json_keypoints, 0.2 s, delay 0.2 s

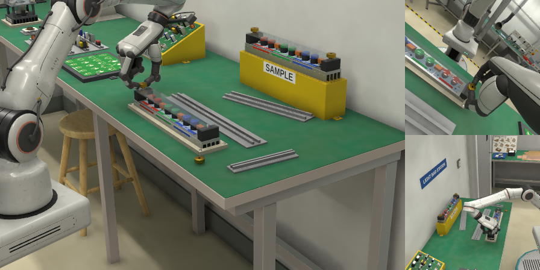R 566 145 60, -4 -1 -100, -99 11 4, 6, tips 25 47 154, 26 86 156, 9 64 89, -14 61 79, -31 59 72. Base. Camera -588 -1281 688, 64 66 -39, 71 -71 -3
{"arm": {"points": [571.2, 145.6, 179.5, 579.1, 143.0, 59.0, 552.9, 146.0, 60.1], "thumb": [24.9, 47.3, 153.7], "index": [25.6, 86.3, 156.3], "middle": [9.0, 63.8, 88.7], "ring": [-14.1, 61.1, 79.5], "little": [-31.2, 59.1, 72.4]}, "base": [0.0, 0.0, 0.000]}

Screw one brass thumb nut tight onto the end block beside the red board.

{"arm": {"points": [572.9, 142.3, 177.3, 577.7, 139.1, 57.0, 559.6, 147.6, 57.8], "thumb": [25.4, 48.9, 153.7], "index": [25.7, 83.4, 155.6], "middle": [9.0, 63.9, 88.6], "ring": [-14.3, 61.5, 79.2], "little": [-30.3, 58.7, 72.1]}, "base": [0.0, -0.2, 0.000]}
